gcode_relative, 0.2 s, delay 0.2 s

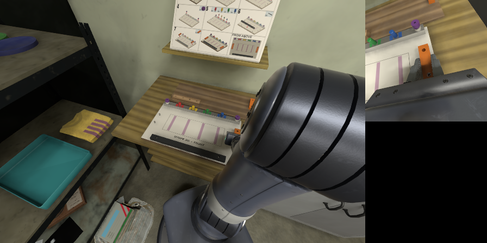R 306 -217 57, 61 -44 -65, -59 -81 0, 25. Base. Camera 14 131 601, 63 -18 -76, -28 -96 0

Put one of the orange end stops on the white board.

G91 G1 X0.1 Y0.1 Z-4.0 A0.0 B0.0 C0.0 S0.0
